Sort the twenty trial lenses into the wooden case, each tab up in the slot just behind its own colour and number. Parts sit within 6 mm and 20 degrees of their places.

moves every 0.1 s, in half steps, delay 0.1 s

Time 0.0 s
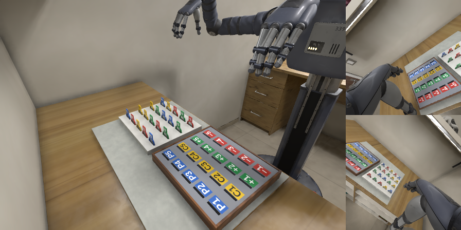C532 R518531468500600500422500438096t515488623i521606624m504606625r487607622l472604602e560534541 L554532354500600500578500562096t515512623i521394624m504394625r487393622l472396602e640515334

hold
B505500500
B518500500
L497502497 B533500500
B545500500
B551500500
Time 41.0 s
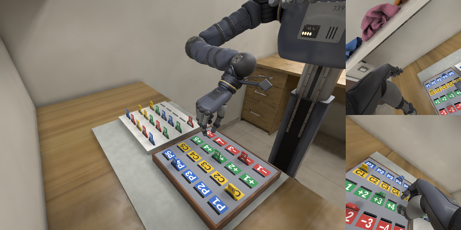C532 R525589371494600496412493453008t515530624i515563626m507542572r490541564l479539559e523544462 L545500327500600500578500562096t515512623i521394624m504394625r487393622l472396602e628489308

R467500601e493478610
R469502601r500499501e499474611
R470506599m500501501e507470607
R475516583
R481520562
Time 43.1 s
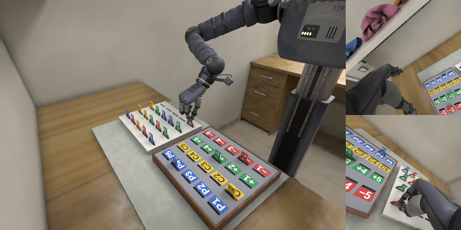C532 R515600403494600497412494453000t515537625i516553626m507544574r490540566l478539559e526539495 L545500327500600500578500562096t515512623i521394624m504394625r487393622l472396602e628489308

Rt501507497i501493497m500500497r500500497l501500497
R500492500
R500482500t501507498i501493498m500500497r500500497
R500462500m500500497r500500497l501501498
R505444495m500500497l501501498e489476498
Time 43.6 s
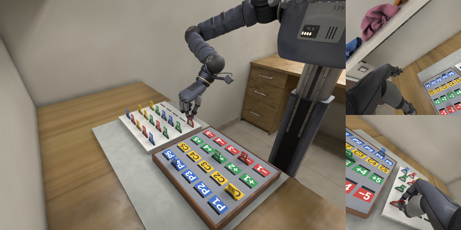C532 R515596403494600497412494453000t515537624i517552625m507544570r490540562l479539556e526537496 L545500327500600500578500562096t515512623i521394624m504394625r487393622l472396602e628489308

R517430476m500500497r500500497l500501498e482480475
R531428454
R544450431m500500497r500501498l500500498
R555478416
R560494409e495530384
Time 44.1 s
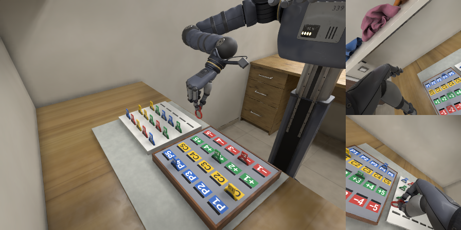C532 R524582388495600497412494453000t515537624i517552625m507544566r490540559l479540553e522539479 L545500327500600500578500562096t515512623i521394624m504394625r487393622l472396602e628489308

R560498409m500501499r500501499l500501499e503524383
R562500409e514522384
R562500411e523520389
R561500411r500501499e530516391
R560500409e534510394
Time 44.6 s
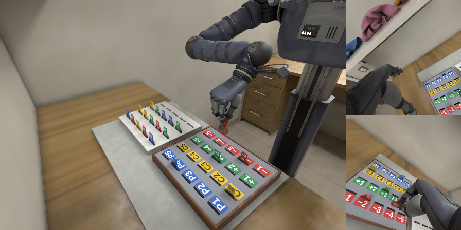C532 R541582363495600497412494453000t515537624i517552625m507545565r490541558l478541552e526544447 L545500327500600500578500562096t515512623i521394624m504394625r487393622l472396602e628489308

R560498409e541506399
R559502414e547504406
R554512421e548504420
R547522433e548506436
R529534457e535512464
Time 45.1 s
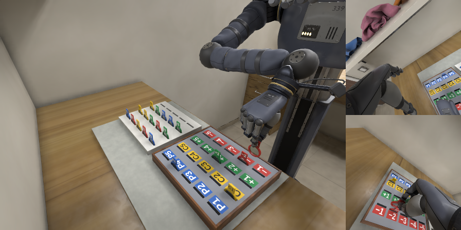C532 R556584340495600497412494453000t515537624i517552625m507545565r490542557l478541552e539545423 L545500327500600500578500562096t515512623i521394624m504394625r487393622l472396602e628489308

R514542481e520516489
R503534495
R498520502
R498510502
R500506500
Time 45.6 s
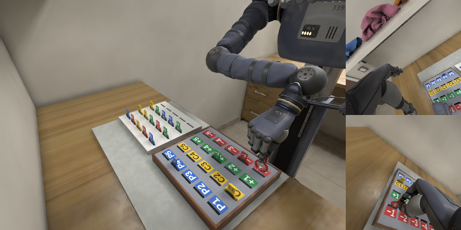C532 R558592338495600497412494453000t515537624i517552625m507545565r490542557l478541552e542548421 L545500327500600500578500562096t515512623i521394624m504394625r487393622l472396602e628489308

hold
hold
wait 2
R500504502
R498508502
R498510502
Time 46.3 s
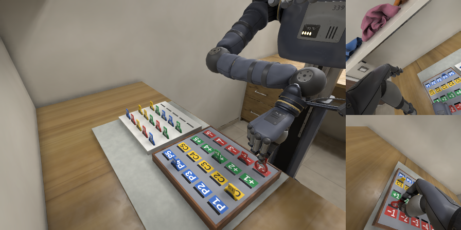C532 R558593338495600497412494453000t515537624i517552625m507545565r490542557l478541552e542549422 L545500327500600500578500562096t515512623i521394624m504394625r487393622l472396602e628489308

R500510500
R500510500
R500508500
R500508500
R502510500
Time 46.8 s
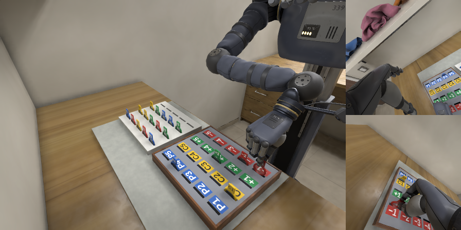C532 R558595338495600497412494453000t515537624i517552625m507545565r490542557l478541552e543550422 L545500327500600500578500562096t515512623i521394624m504394625r487393622l472396602e628489308

R502510500
R500510500
R500510502
R500508502
hold
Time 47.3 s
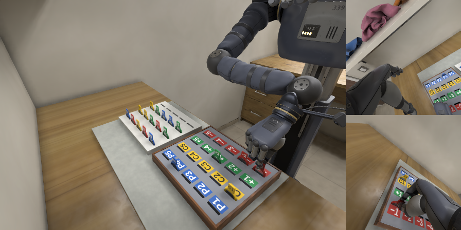C532 R558598338495600497412494453000t515537624i517552625m507545565r490542557l478541552e543551423 L545500327500600500578500562096t515512623i521394624m504394625r487393622l472396602e628489308

R500502500
hold
R500500500
Rt501505498i501495498
Rt500502500i500498500
R502500502t500499500i500501500
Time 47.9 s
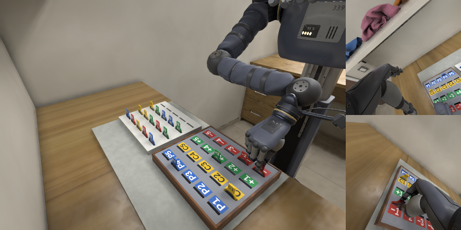C532 R558599338495600497412494453000t515537624i516552626m507545565r490542557l478541552e543552423 L545500327500600500578500562096t515512623i521394624m504394625r487393622l472396602e628489308

Rt500498500i500502500
R502498502t500497500i500503499
R502496502t500496499i499508500
R500490500t500493500i498512499m500499504r500499504l501498502
R498474502t501496500i499509500m500497505l501498503
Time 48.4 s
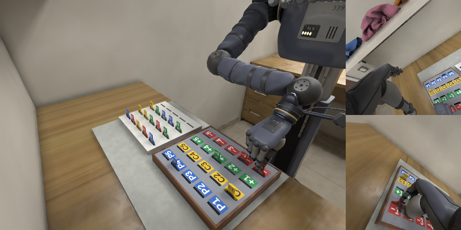C532 R558598338495600497412494453005t515532624i516558625m507545565r490542558l478541552e543551423 L545500327500600500578500562096t515512623i521394624m504394625r487393622l472396602e628489308

R493458508t500499500m500498505l500499506e482480502
R474458530t500501500m500499504r500500502l500500504e466480524
R453468555r500500502l500500503e454486553
R440482570m499500502l500500502e449492575
R433494578m499501502r500500502e451492584
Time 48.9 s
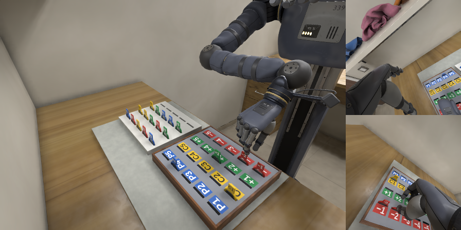C532 R549589349494600496412493453008t515530624i516564625m507542572r490541563l478539558e534547433 L545500327500600500578500562096t515512623i521394624m504394625r487393622l472396602e628489308

R433500578r500500502e456492591
R433500578m500501502e463488592
R433500578r500500502e467486595
R433500578r500499501e474482598
R433500578r500499501e480478596
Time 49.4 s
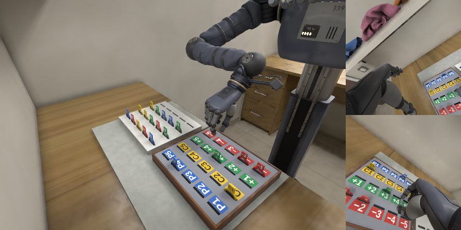C532 R530589370495600497412494453008t515530624i516564625m506543574r490541566l478539559e524544459 L545500327500600500578500562096t515512623i521394624m504394625r487393622l472396602e628489308

R433500578e486476597
R433500578e492472596
R433500578e498468595
R433500578e503466591
R433500578e509464588
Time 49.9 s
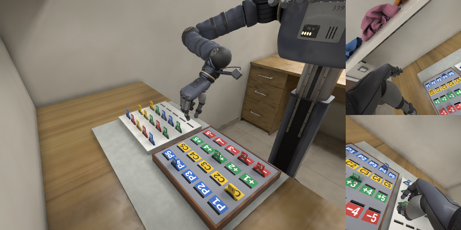C532 R512589392495600497412494453008t515530624i516564625m506543574r490540566l478539559e522536486 L545500327500600500578500562096t515512623i521394624m504394625r487393622l472396602e628489308

R433500578
R433500578
R433500578
R433500578
R433500578
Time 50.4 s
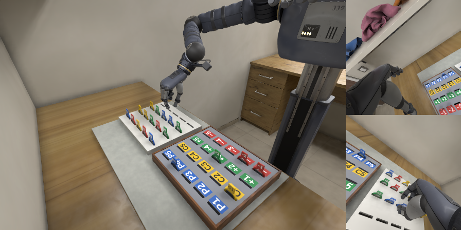C532 R493589414495600497412494453008t515530624i516564625m506543574r490540566l478539559e527526506 L545500327500600500578500562096t515512623i521394624m504394625r487393622l472396602e628489308

R433500578
R433502578
R435506576
R446514563
R461520547
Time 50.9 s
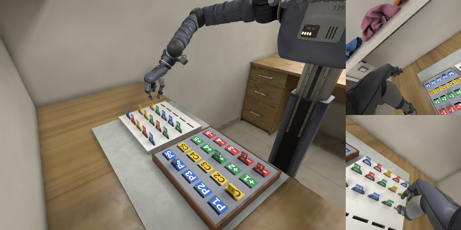C532 R476590434495600497412494453008t515530624i516564625m506543574r490540566l478539559e533519517 L545500327500600500578500562096t515512623i521394624m504394625r487393622l472396602e628489308

R479522525
R492520510
R500514500
hold
hold
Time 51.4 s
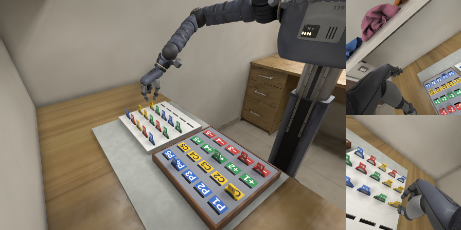C532 R473595438495600497412494453008t515530624i516564625m506543574r490540566l478539559e533520517 L545500327500600500578500562096t515512623i521394624m504394625r487393622l472396602e628489308

R500500500
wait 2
R500512498t500503500i500496500
R500524498t500504500i500495500
R500524498t500504500i500495500e494504491
R498518500t500504500i500495500
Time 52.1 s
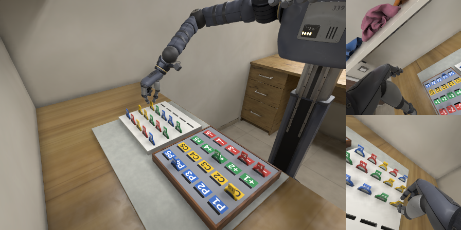C532 R472599438495600497412494453003t515534624i516559626m506543574r490540566l478539559e533521516 L545500327500600500578500562096t515512623i521394624m504394625r487393622l472396602e628489308

R500510500t500504500i501495500
R502508502t500504500i501494500
Rt500504500i501494500
R500498500t500504500
R500492500t500502499i500496498
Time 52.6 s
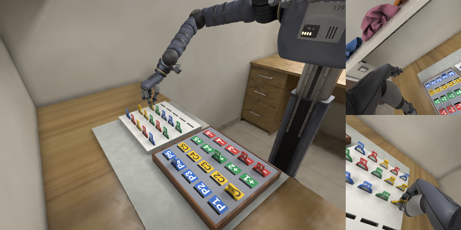C532 R472600438495600497412494453000t515538625i517553626m506543574r490540566l478539559e532521516 L545500327500600500578500562096t515512623i521394624m504394625r487393622l472396602e628489308

R500482500t501507497i501493497m500500497r500500498l501500498
R500464500t501508497r500500497
R503448495t501512497i501494498m500500497l501500497
R510434479t501511497m500500497r500500497
R521428456m500500497r500500497l500500498
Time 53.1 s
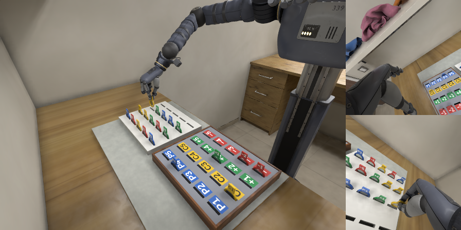C532 R473589436494600497412493453000t515536625i517550625m506544571r491540563l479539556e533518517 L545500327500600500578500562096t515512623i521394624m504394625r487393622l472396602e628489308

R533448434
R541474415m500500497r500500497l500500498
R544492409
R544498409e468526435
R544500409t502511497m500501498r499501499l500501498e468524429
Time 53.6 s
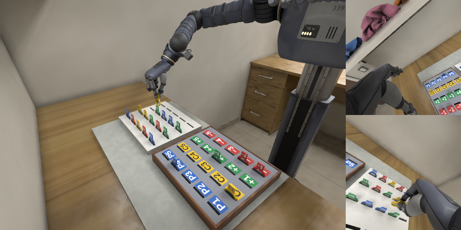C532 R484582414495600497412494453000t515536625i517550625m506544567r491540559l479540554e526523505 L545500327500600500578500562096t515512623i521394624m504394625r487393622l472396602e628489308

R546498408
R546498408
R546500408m500500499r500501499l500501499
R544500409
R544500409e486516409
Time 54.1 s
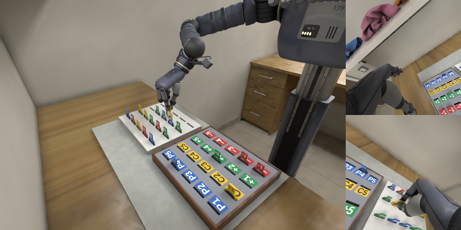C532 R496582388495600497412494453000t515537625i517551625m506544565r490541558l478541552e520532483 L545500327500600500578500562096t515512623i521394624m504394625r487393622l472396602e628489308

R546500408
R546500408
R546498408
R544498411
R544500411e516506404
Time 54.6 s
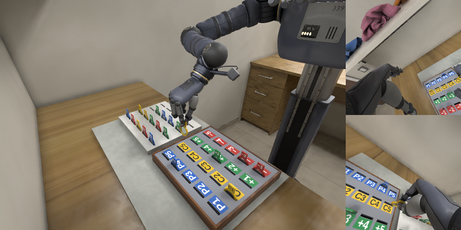C532 R508582363495600497412494453000t515537625i517551625m506544564r490541558l478541552e520536457 L545500327500600500578500562096t515512623i521394624m504394625r487393622l472396602e628489308

R544502411e521502407
R540512420e527508416
R535526433e528514432
R522536458e522516458
R508540482
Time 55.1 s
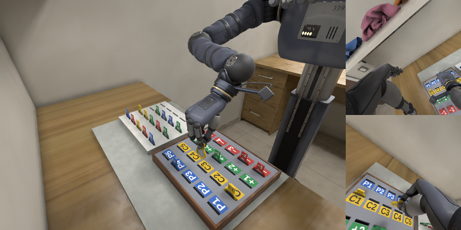C532 R518587343495600497412494453000t515537625i517551625m506544564r490541558l478541552e527538436 L546500327500600500578500562096t515512623i521394624m504394625r487393622l472396602e628489308

R501532496
R500520502
R500510502
R500504500
hold
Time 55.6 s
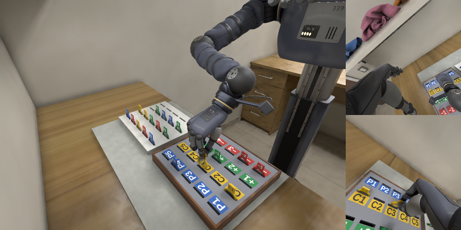C532 R518592343495600497412494453000t515537625i517551625m506544564r490541558l478541552e528541436 L545500327500600500578500562096t515512623i521394624m504394625r487393622l472396602e628489308

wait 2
R500502502
R500506502500502498500
R500510502
R500510500
R500508500502500500500
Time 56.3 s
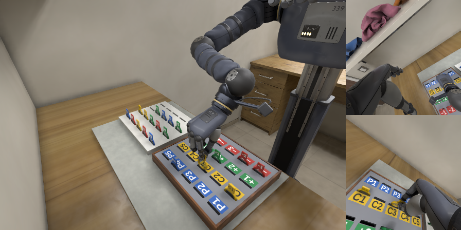C532 R518594343495600497412494454000t515537625i517551625m506544564r490541558l478541552e529542436 L545500327500600500578500562096t515512623i521394624m504394625r487393622l472396602e628489308

R500508500
R500510500
R502510500
R502510500
R500510500
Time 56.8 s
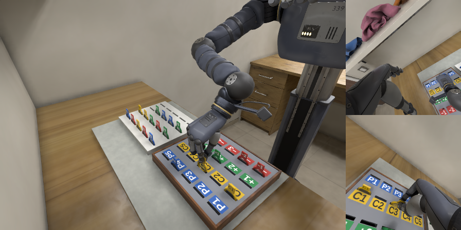C532 R518596343496600498412495454000t515537625i517551625m506544564r490541558l478541552e529543436 L545500327500600500578500562096t515512623i521394624m504394625r487393622l472396602e628489308

R500510500
R500508500
R500506500
hold
hold
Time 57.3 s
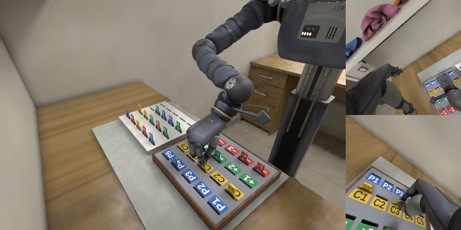C532 R518599343496600498412495454000t515537625i517551625m506544564r490541558l478541552e530544436 L545500327500600500578500562096t515512623i521394624m504394625r487393622l472396602e628489308

hold
R500500502t501506498i500497499
R502500502t500499500i500501500
R502500502t500498500i500502500
R502498502t500498500i499503501
R502496502t500497500i499505501
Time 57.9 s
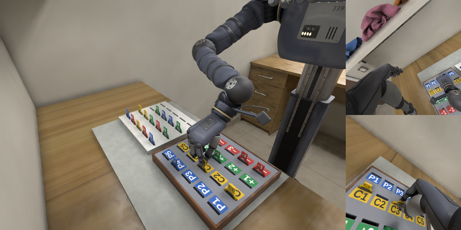C532 R518599343496600498411495454000t515535625i517551625m506544564r490541558l478541552e530544436 L545500327500600500578500562096t515512623i521394624m504394625r487393622l472396602e628489308

R502490502t500493500i498512500m500500502r500500502l500500502
R500474502t500494500i498515499m500499506l501498503
R498460509t500498499i499511498m500499507r500499506l501497503
R485460534i499504499l500499503e477478534
R470468562i500499500m500499503r500500504l500500502e468480562
